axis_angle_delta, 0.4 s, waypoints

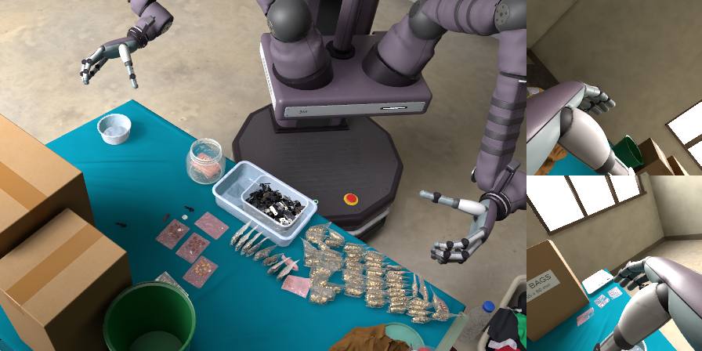R 3 -668 183, 88 -15 -45, -10 -99 14, 114, tips 15 -24 137, 21 109 141, 4 110 141, -13 110 136, -28 111 118. L 669 -12 363, -15 -99 0, -99 15 -4, 114, tips 15 24 137, 21 -109 141, 4 -109 141, -13 -110 136, -28 -111 118. Camera 1230 -525 1210, -63 17 -76, 16 98 9

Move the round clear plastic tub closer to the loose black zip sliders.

right position: -0.6 -2.3 -7.0; rotation: 0.38 0.64 0.66 19.8; thumb: 0.0 0.0 0.0; index: 0.0 0.0 0.0; ring: 0.0 0.0 0.0
left position: 0.0 0.0 0.0
